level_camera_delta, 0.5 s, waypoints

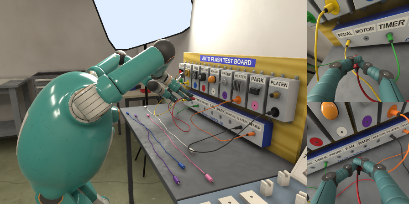R 201 275 1160, 80 59 14, 3 19 -98, 0, tips 0 -8 143, 12 -3 144, -12 15 147. L 142 359 1424, 64 53 55, 42 36 -83, 0, tips 0 8 143, 12 2 143, -12 -15 147. Base. Camera 462, 0 25 97, 100 2 0

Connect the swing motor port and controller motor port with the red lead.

R505473600515465491500t500525485i500483489m500473487 L528498501500527500501t500489495i500504498m500515494 B500500500
